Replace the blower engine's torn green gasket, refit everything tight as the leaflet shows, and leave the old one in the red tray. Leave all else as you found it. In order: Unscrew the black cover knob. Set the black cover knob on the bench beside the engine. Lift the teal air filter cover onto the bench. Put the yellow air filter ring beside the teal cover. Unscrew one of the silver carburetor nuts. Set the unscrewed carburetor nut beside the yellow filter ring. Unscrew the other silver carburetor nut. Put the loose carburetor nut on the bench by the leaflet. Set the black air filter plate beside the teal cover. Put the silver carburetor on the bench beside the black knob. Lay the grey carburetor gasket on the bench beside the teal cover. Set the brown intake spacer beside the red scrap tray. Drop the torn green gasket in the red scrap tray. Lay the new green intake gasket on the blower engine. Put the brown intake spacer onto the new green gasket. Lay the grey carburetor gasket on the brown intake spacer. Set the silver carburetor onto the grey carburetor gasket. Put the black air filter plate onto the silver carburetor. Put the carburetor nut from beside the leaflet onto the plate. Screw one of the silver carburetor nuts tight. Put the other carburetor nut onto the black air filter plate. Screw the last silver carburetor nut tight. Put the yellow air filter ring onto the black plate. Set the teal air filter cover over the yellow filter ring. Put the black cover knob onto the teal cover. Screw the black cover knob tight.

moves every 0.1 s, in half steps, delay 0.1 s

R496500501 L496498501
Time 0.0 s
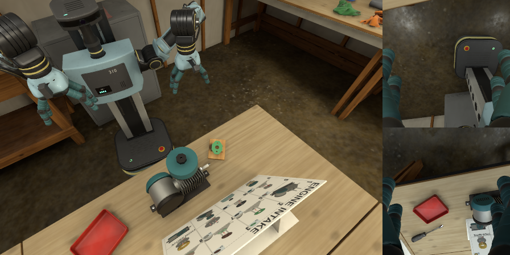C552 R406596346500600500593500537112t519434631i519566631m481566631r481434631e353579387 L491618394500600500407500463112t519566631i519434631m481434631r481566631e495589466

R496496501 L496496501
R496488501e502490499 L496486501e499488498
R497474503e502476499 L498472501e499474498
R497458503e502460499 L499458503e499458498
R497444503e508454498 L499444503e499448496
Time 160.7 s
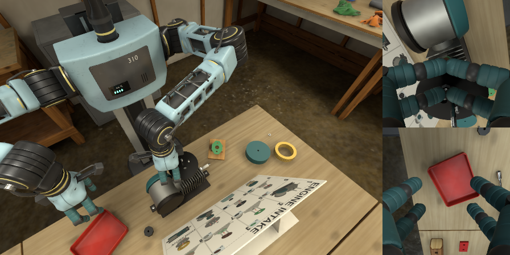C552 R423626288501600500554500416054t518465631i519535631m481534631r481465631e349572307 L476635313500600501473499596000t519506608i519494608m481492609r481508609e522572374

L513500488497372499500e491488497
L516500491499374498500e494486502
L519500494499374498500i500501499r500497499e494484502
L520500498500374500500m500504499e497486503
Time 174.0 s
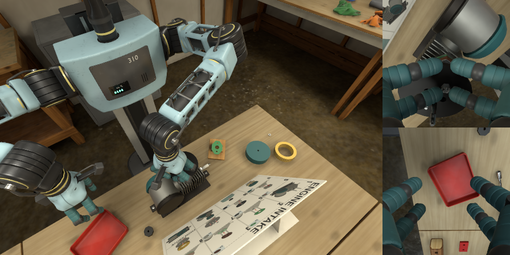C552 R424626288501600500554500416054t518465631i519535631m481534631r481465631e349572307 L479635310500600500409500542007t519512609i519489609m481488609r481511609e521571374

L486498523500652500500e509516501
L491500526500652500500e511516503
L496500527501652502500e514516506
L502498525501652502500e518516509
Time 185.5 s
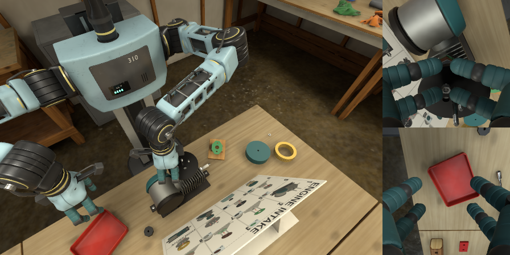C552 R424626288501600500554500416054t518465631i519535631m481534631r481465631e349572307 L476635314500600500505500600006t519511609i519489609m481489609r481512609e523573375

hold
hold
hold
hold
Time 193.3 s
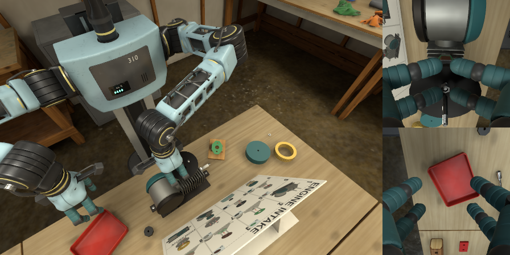C552 R423626288501600500554500416054t518465631i519535631m481534631r481465631e349572307 L477634312500600500453500588006t519511609i519489609m481489609r481512609e522572374

L502500527501652502500e518514509
L503500522501626502500
L503498516500582500500
L502498508
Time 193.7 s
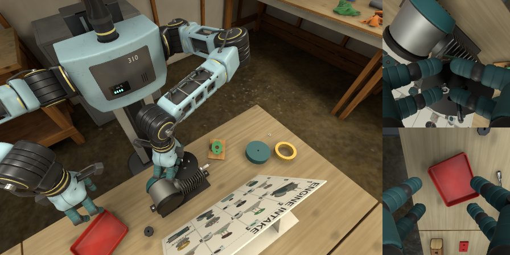C552 R424626288501600500554500416054t518465631i519535631m481534631r481465631e349572307 L476634316500600500534500594006t519511609i519489609m481489609r481512609e525574376

hold
hold
hold
Lt500495500i500505500m500505500r500495500
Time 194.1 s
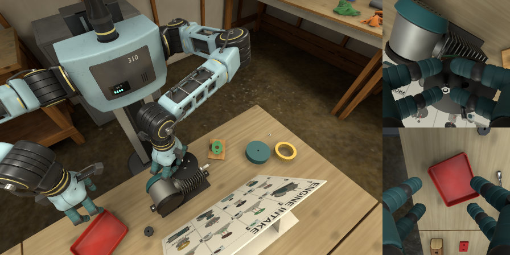C552 R423626288501600500554500416054t518465631i519535631m481534631r481465631e349572307 L476634317500600500549500587006t519511609i519489609m481489609r481512609e525575376

L501500502500492500500
L499500496500458500500t500495500i500505500m500505500r500495500
L497500490500420500500t500499500i500501500m500501500r500499500
L498500486500390500500t500496496i500506495m500507495r500493495e484492490
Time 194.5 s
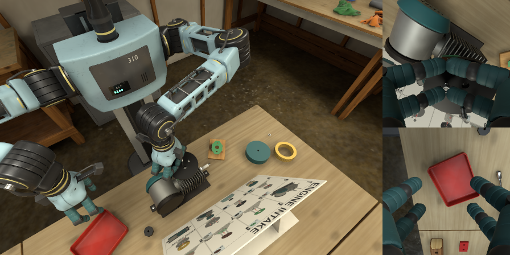C552 R423626288501600500554500416054t518465631i519535631m481534631r481465631e349572307 L476634316500600500539500592000t519507610i519493609m481492610r481508610e525574376

L499502484500378500500t500494494i500509492m500511491r500490491e482490489
L503502482500374500500t500493493i500511490m500513489r500488489e485490492
L507500483500372500500t500497498i500506496m500509494r500492494e487492494
L510500486498372501500t500501500i500500499m500504497r500497497e490490495
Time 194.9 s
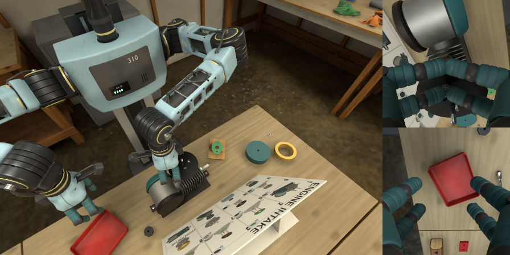C552 R423626288501600500554500416054t518465631i519535631m481534631r481465631e349572307 L476634313500600501474499596000t519505607i519495607m481492609r481508609e522573374

L513500488498372501500t500502501i500498501m500503498r500498498e491486497
L516500491497372499500
L519500494499372498500
L520500498499372498500t500497498i500504497m500507496r500494496
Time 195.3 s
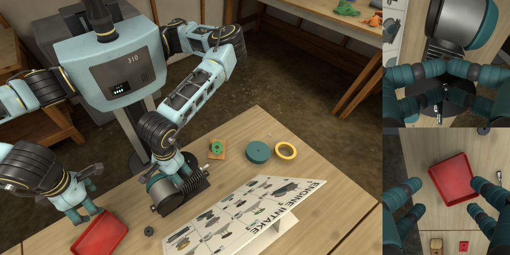C552 R424626288500600500554500416054t518465631i519535631m481534631r481465631e349572307 L478634310500600501417500555000t519507608i519493608m481491609r481508609e521571373

L521500500500378500500t500491492i500514488m500516486r500485486e499488504
L515500501498412501500t500486486i500520478m500522476r500478476
L509500503498450501500t500489490i500516484m500521480r500480480
Lt500493494i500511489m500518484r500483484
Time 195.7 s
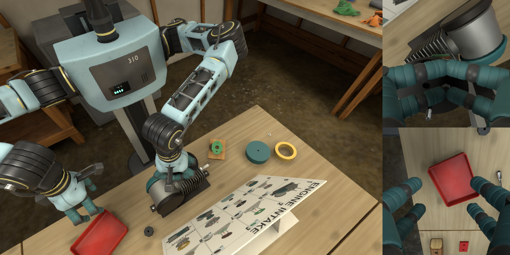C552 R424626288501600500554500416054t518465631i519535631m481534631r481465631e349572307 L481634310499600501400499497000t519505606i519496605m481492609r481508609e521569374

Lt500496497i500507494m500514489r500486489
Lt500499499i500502497m500510493r500490493
Lt500503501i500498500m500505496r500495496
Lt500503501i500497501m500505497r500496497
Lt500505502i500495502m500502498r500499498
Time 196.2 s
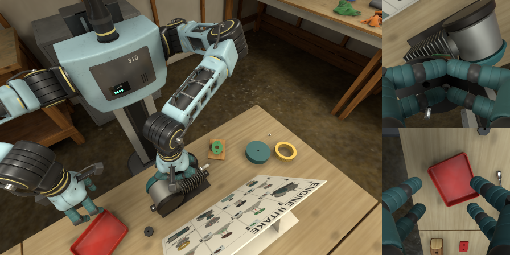C552 R423626288501600500554500416054t518465631i519535631m481534631r481465631e349572307 L481634310499600500400499492000t519507607i519494606m481492609r481508609e521569375

L497500503500528500500t500507502i500492503m500498500r500502500
L489500506500572500500t500506502m500497500r500503500
L482500508500616500500t500503501i500496502m500496501r500503501
L478500511498640501500i500499501e500516494
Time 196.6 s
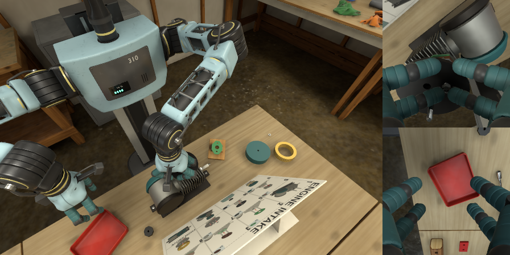C552 R424626288501600500554500416054t518465631i519535631m481534631r481465631e349572307 L480634310500600501401500514011t519514609i519487608m481490609r481510609e521569374

L480500515498650501500t500499500m500499500e503514497
L483498518499652503500i500501500e506512500
L488498521501652502500t500499500e509514501
L491498524501652502500t500499500i500501500e512514505
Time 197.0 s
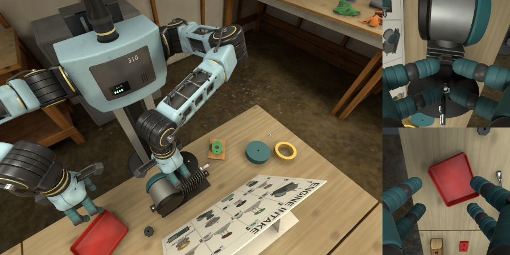C552 R423626288501600500554500416054t518465631i519535631m481534631r481465631e349572307 L477634312500600500444500583011t519513609i519486609m481488609r481511609e521572374

L496500527500652500500i500501500e515514508
L500500527500652500500t500499500e518516509
L505500523500626500500t500499500i500501500e515514508
L504498513501582502500i500501500
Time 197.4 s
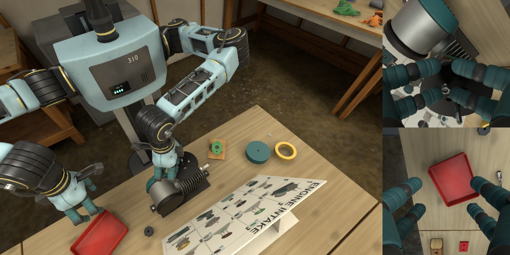C552 R424626288501600500554500416054t518465631i519535631m481534631r481465631e349572307 L476634316500600500526500597009t519512609i519487609m481488609r481512609e524574375

hold
hold
L499500504500502500500
hold
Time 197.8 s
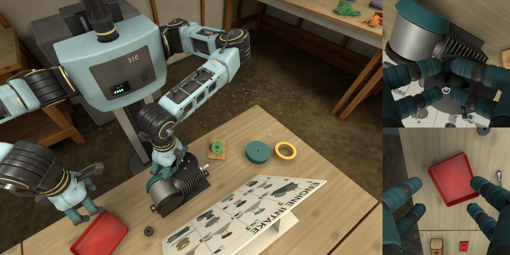C552 R424626288501600500554500416054t518465631i519535631m481534631r481465631e349572307 L476634316500600500549500587007t519512609i519488609m481488609r481512609e525575376

hold
Lt500495500i500505500m500505500r500495500
L501498502499490498500
L499498496499450498500t500495500i500505500m500505500r500495500
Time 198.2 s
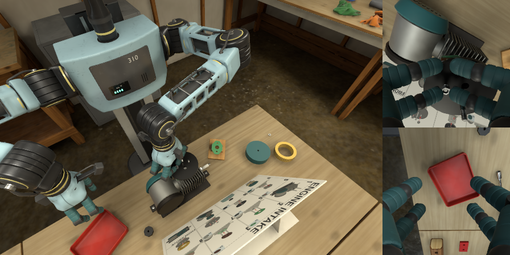C552 R424626288501600500554500416054t518465631i519535631m481534631r481465631e349572307 L476634317500600500549500587003t519510609i519490609m481490609r481510609e525575376

L498500488500404500500t500496500i500505500m500499500r500500499
L498502482500370500500t500498498i500503497m500504496r500496496e482490489
L502502480500354500500t500500499i500501498m500503498r500497498e482486491
L508500479499348498500t500499499i500502498m500505499r500496499e483484493
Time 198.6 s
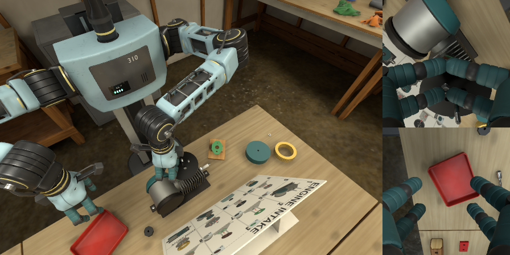C552 R423626288501600500554500416054t518465631i519535631m481534631r481465631e349572307 L476634314500600501500499600000t519506609i519493609m481491609r481508609e524574375

L513500481498346501500r500496499e488486495
L516500484497346499500e491486499
L520500490497346499500m500504498e494486500
L523502493497348499500e497486503
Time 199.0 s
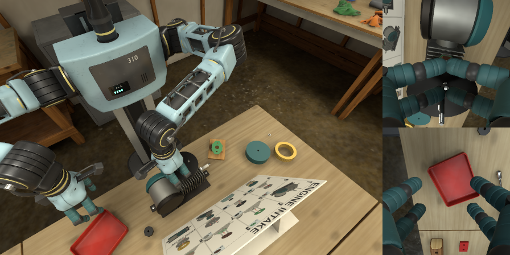C552 R423626288501600500554500416054t518465631i519535631m481534631r481465631e349572307 L477634311500600501424500565000t519506609i519493609m481491610r481508610e521571374

L524502497498356501500e502488506
L517502501498396501500e501490504
L511502503498440501500
hold
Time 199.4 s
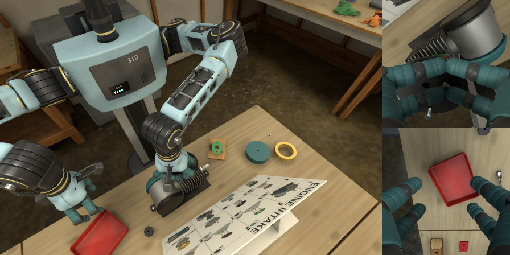C552 R423626288501600500554500416054t518465631i519535631m481534631r481465631e349572307 L481634310500600500400500498000t519506609i519493609m481491610r481508610e521569374

hold
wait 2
L501502504500502500500r500497498
L499502504500510500500t500502500i500499500m500501499r500500499
L493502504500550500500t500504500i500496500m500498499r500503499
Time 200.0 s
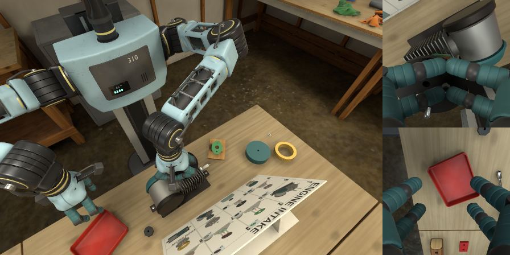C552 R423626288501600500554500416054t518465631i519535631m481534631r481465631e349572307 L481634310500600500400500491000t519506609i519493609m481491610r481508610e521568374

L485500507500596500500t500505501i500495501m500497500r500503500
L480500509498632501500t500503500i500496500r500504500e500518494
L479500513498648501500t500502500r500502500e501514496
L482498516498652501500r500501500e504512499
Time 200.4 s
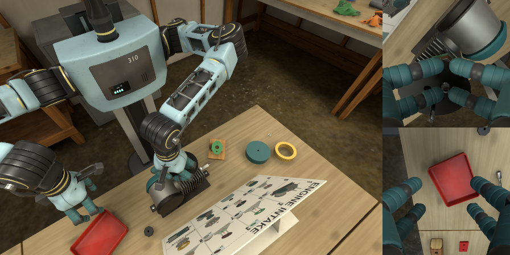C552 R424626288500600500554500416054t518465631i519535631m481534631r481465631e349572307 L479634310500600500405500532005t519511609i519489609m481489609r481511609e521571374

L486498521500652500500e509516501
L489498525500652500500e511516503
L493500525500652500500e514516506
L500500525500652500500e515514508
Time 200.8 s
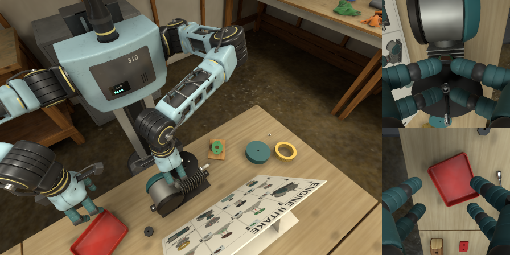C552 R424626288501600500554500416054t518465631i519535631m481534631r481465631e349572307 L476634313500600500463500593007t519512609i519488609m481489609r481512609e522572374

L503500524503644501500e516512510
L504498518503604501500e510510505
L502498512500558500500
L502500506500522500500
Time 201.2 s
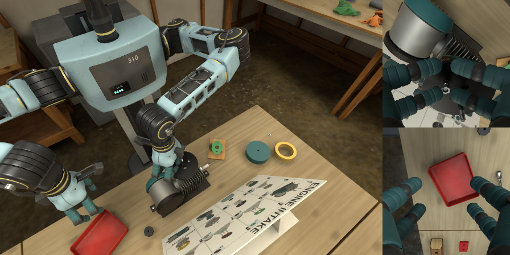C552 R424626288501600500554500416054t518465631i519535631m481534631r481465631e349572307 L476634316500600500540500591007t519512609i519488609m481489609r481512609e525574376

hold
hold
hold
Lt500495500i500505500m500505500r500495500
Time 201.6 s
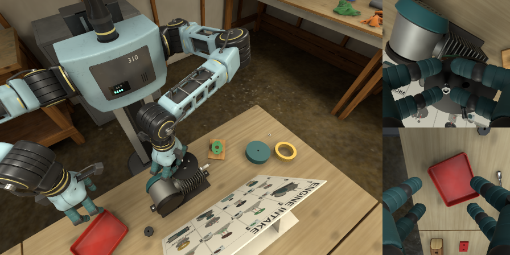C552 R423626288501600500554500416054t518465631i519535631m481534631r481465631e349572307 L476634317500600500549500587007t519512609i519488609m481489609r481512609e525575376

L501498502500490500500
L499498496500452500500t500495500i500505500m500505500r500495500
L496500489500406500500t500496500i500505500m500499500r500501500
L499502484500370500500t500498498i500504497m500505496r500496497e482488489
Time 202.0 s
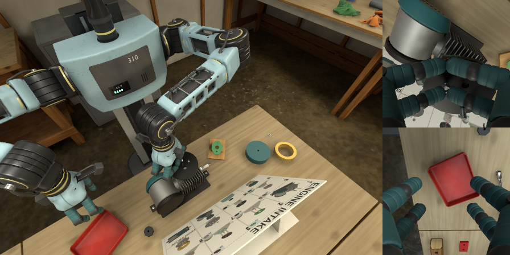C552 R423626288501600500554500416054t518465631i519535631m481534631r481465631e349572307 L476634316500600500537500593000t519507609i519493609m481492610r481508609e525574375

L502502480500352500500t500499498i500502497m500503497r500497497
L507500481500348500500t500499498i500502498m500505498r500496498
L511500482500346500500r500496499
L516500484497346499500e488486495
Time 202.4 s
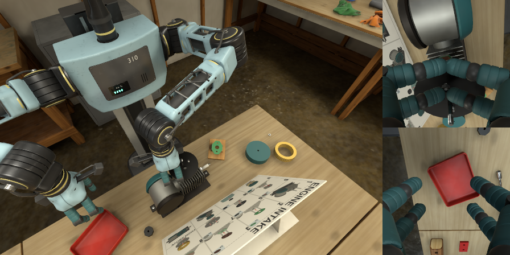C552 R423626288501600500554500416054t518465631i519535631m481534631r481465631e349572307 L476634312500600501459499591000t519506608i519494608m481491609r481508609e522573374

L519500488497346499500e494484502
L523502493497346499500e494480502
L522502497497356499500
L517502501500396500500
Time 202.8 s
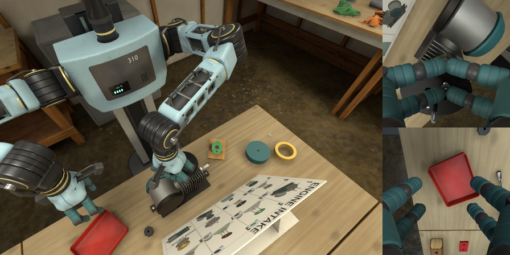C552 R424626288501600500554500416054t518465631i519535631m481534631r481465631e349572307 L479634310500600500404500527000t519506608i519494608m481491609r481508609e521570374

L509502503500442500500
hold
hold
L501502504
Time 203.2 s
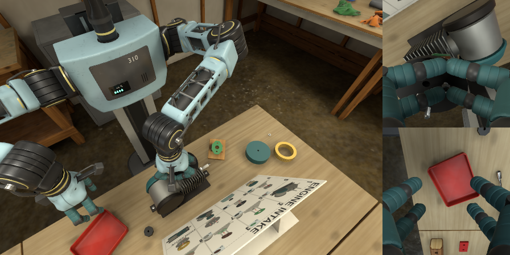C552 R424626288501600500554500416054t518465631i519535631m481534631r481465631e349572307 L481634310500600501400500493000t519506608i519494608m481491609r481508609e521569374

hold
Lt500499500i500501499m500504498r500497498
Lt500501500i500499500m500501499r500500499
L497502503498526501500t500505501i500495501m500498500r500503500
L489502506498572501500m500497500r500503500
L482500508498616501500m500496500r500504500e498514492
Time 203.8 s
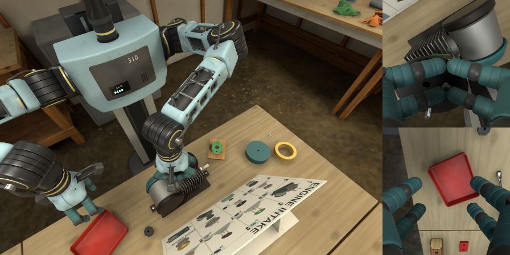C552 R424626288501600500554500416054t518465631i519535631m481534631r481465631e349572307 L481634310500600501400500499002t519509609i519491609m481491609r481509609e521569374

L478500511498642501500e501514496
L480498515498650501500r500501500e504512499
L483498518500652500500e506514500
L488498523500652500500m500501500e509516501
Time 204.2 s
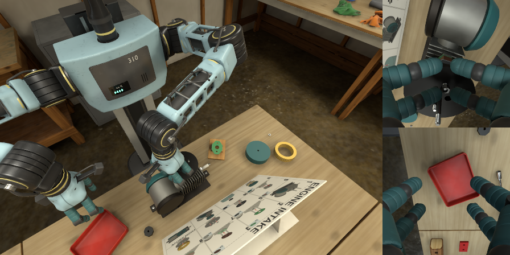C552 R423626288501600500554500416054t518465631i519535631m481534631r481465631e349572307 L477634311500600500427500569007t519511609i519489610m481488609r481512609e521571374

L491500524501652502500m500501500e512516505
L498500526501652502500e518516509
L502498527501652502500e518514509
L503500524500626500500
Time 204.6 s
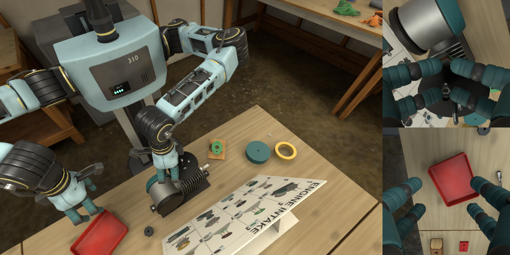C552 R424626288501600500554500416054t518465631i519535631m481534631r481465631e349572307 L476634315500600500505500600007t519511609i519489610m481489609r481512609e523573375

L503498516500582500500
L502500508
hold
hold
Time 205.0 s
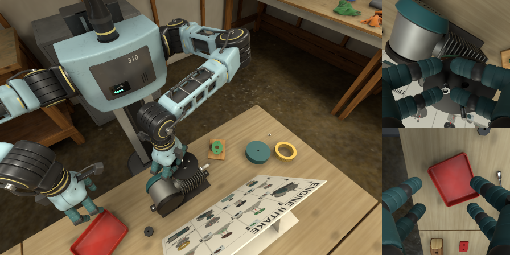C552 R424626288501600500554500416054t518465631i519535631m481534631r481465631e349572307 L476634317500600500549500587007t519511609i519489610m481489609r481512609e525575376

hold
Lt500495499i500505499m500505500r500495500
L501498502500490500500
L499498496500454500500t500495500i500505500m500505500r500495500
L497500490500412500500t500499500i500501500m500501500r500499500
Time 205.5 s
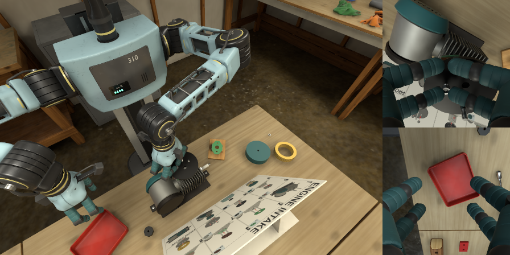C552 R424626288501600500554500416054t518465631i519535631m481534631r481465631e349572307 L476634317500600500549500587000t519508609i519492609m481491609r481509609e525575376

L497502484500378500500t500499499i500502498m500503498r500498498e482488489
L500502481500364500500
L505502482500358500500t500498497i500505496m500505496r500495496
L509502482500358500500t500499499i500503498m500504498r500497498
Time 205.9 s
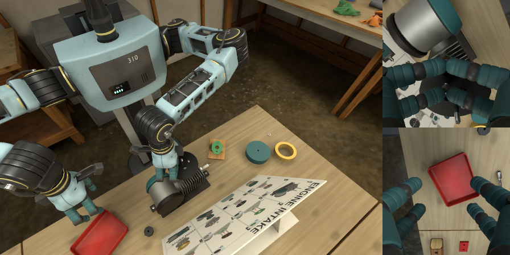C552 R423626288501600500554500416054t518465631i519535631m481534631r481465631e349572307 L476634314500600501494499600000t519507608i519493608m481491609r481508609e523573374

L514502485499358498500t500501500i500500499m500502499r500498499e488488495
L517500486499362498500e491486499
L517500493497386499500e494484500
L513498496497414499500t500498499i500502499m500504498r500497498
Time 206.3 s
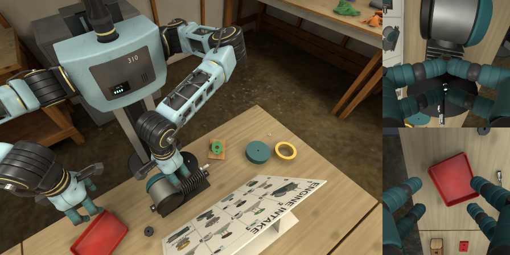C552 R423626288501600500554500416054t518465631i519535631m481534631r481465631e349572307 L477634311500600501425499566000t519507608i519493608m481491609r481508608e521572373

L510496499498436501500t500496497i500506496m500508495r500493495
L509494501500446500500t500495496i500508494m500510493r500491493
L509494501500450500500t500496497i500506495m500508494r500492494
L507494502499454498500t500500501i500501500m500503498r500497498
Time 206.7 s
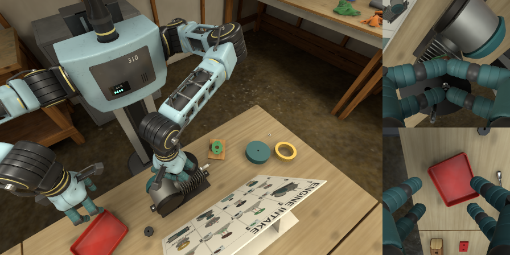C552 R424626288500600500554500416054t518465631i519535631m481534631r481465631e349572307 L479634310500600501404500527000t519506607i519495607m481491609r481508609e520570374

L505494503497468499500t500502501i500498501m500502499r500499499
L503496503
L503498503500494500500
Lt500499500i500502499m500503498r500497498
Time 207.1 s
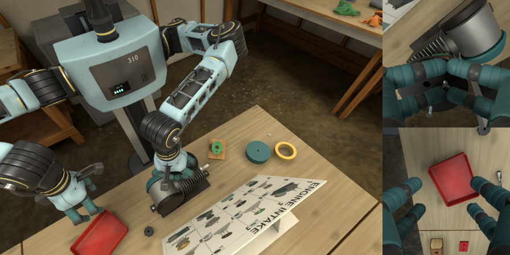C552 R424626288501600500554500416054t518465631i519535631m481534631r481465631e349572307 L480633310500600500400500507000t519508608i519493608m481492609r481508609e521569374

Lt500496498i500506496m500507495r500493495
Lt500493496i500509493m500510492r500490492
Lt500494496i500508494
Lt500499499i500502498m500506496r500494496
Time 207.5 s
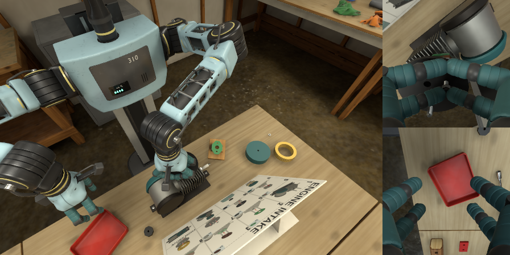C552 R424626288501600500554500416054t518465631i519535631m481534631r481465631e349572307 L480633310500600501400500506000t519506608i519495607m481492609r481508609e521569374

L501492502t500502501i500498501m500502499r500498499
L501484502t500503501i500497501
L499478503
L499478504t500500499i500501499m500503498r500497498
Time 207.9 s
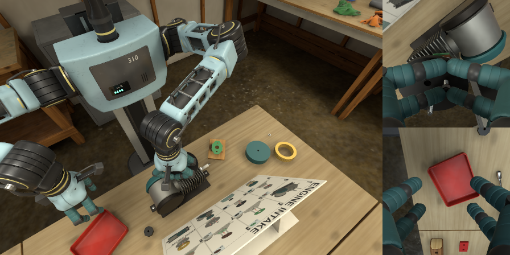C552 R424626288501600500554500416054t518465631i519535631m481534631r481465631e349572307 L480632310500600501400500506000t519508608i519493607m481492609r481508609e520569374

L501484504t500497498i500504497m500505496r500495496
L501490504m500506496r500494496
Li500503498r500495496
Lt500500501i500500501m500503498r500497498
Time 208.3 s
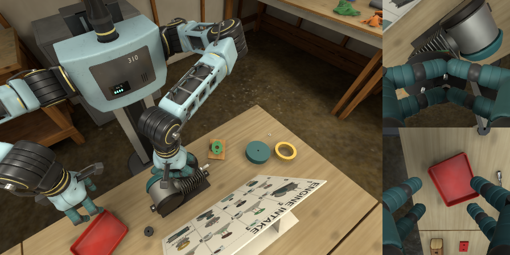C552 R424626288501600500554500416054t518465631i519535631m481534631r481465631e349572307 L480630310500600501400500506000t519507607i519494606m481492609r481508609e520568374

Lt500501501i500499502m500502499r500498499
Li500499501
L503494503498504501500
L508486506498510501500t500497499i500503498m500504497r500496497
L520474510498526501500t500497498i500504497m500505496r500495496
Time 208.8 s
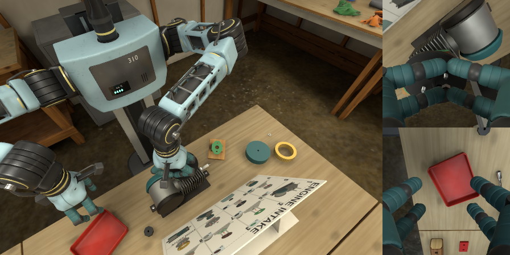C552 R424626288501600500554500416054t518465631i519535631m481534631r481465631e349572307 L480629310500600500400500507000t519508608i519493608m481492609r481508609e520568375

L532464515498546501500i500504498e519488521
L548466520500568500500t500499500i500501500m500503498r500498498e530494528
L561474527500588500500t500500501i500500501m500502499r500498499e538500534
L572488529500600500500e545512536
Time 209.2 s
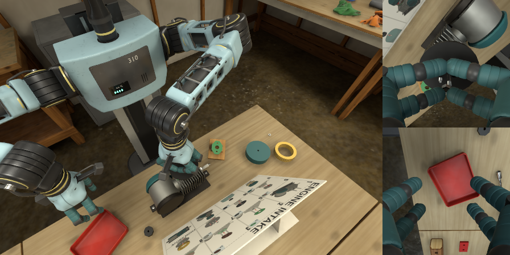C552 R423626288501600500554500416054t518465631i519535631m481534631r481465631e349572307 L486624312500600499406500534000t519507608i519494608m481492609r481508609e524566378

L575506531500608500500e548520539
L577522530500610500500t500500499i500500499m500502498e546526538
L575538533500612500500
L575558533500612500500
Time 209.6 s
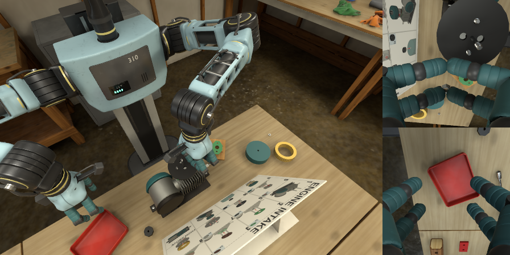C552 R424626288501600500554500416054t518465631i519535631m481534631r481465631e349572307 L498625316500600499441500581000t519507609i519493608m481492609r481508609e532569384

L575578533501610497500t500498498i500503498m500504497r500496497
L575594531499610498500t500497498i500504497m500505496r500495496
L574606529499608498500i500504498e532552534
L572614529500606500500t500500501i500500501m500502499r500498499e527550533
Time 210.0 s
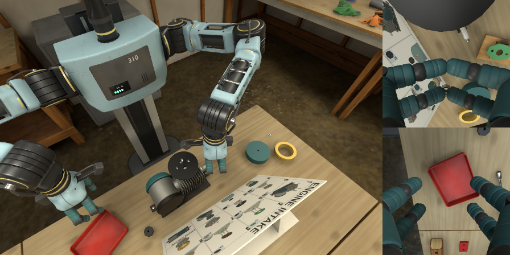C552 R424626288501600500554500416054t518465631i519535631m481534631r481465631e349572307 L510638321500600499500501600000t519507608i519494607m481492609r481508609e539577391

L572618529500606500500
L570616530499604498500
L570612528499602498500
L560608525499588498500t500500499i500500499
